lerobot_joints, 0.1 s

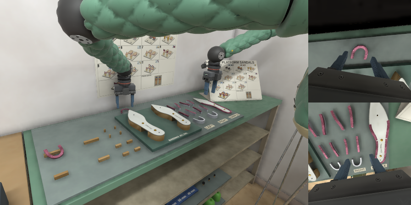R joints 98 66 -122 128 -103 68 -105, 570 -324 131, 0 1 -100, -19 -98 -1, 58. L joints 86 19 -113 74 93 -65 26, 893 34 48, 0 0 -100, -49 -87 0, 69. Torso joints 790. Camera 172 621 441, 61 -70 -37, -74 -67 4
{"right_j1.pos": 97.9, "right_j2.pos": 65.5, "right_j3.pos": -121.8, "right_j4.pos": 127.9, "right_j5.pos": -103.4, "right_j6.pos": 68.3, "right_j7.pos": -105.1, "right_grip.pos": 53, "left_j1.pos": 86.1, "left_j2.pos": 19.3, "left_j3.pos": -113.1, "left_j4.pos": 74.0, "left_j5.pos": 93.1, "left_j6.pos": -65.0, "left_j7.pos": 25.5, "left_grip.pos": 63, "t1.pos": 789.6}

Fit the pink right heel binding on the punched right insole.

{"right_j1.pos": 97.9, "right_j2.pos": 65.5, "right_j3.pos": -121.8, "right_j4.pos": 127.8, "right_j5.pos": -103.4, "right_j6.pos": 68.3, "right_j7.pos": -105.1, "right_grip.pos": 53, "left_j1.pos": 85.1, "left_j2.pos": 18.9, "left_j3.pos": -113.1, "left_j4.pos": 73.2, "left_j5.pos": 92.5, "left_j6.pos": -64.5, "left_j7.pos": 25.4, "left_grip.pos": 63, "t1.pos": 789.6}
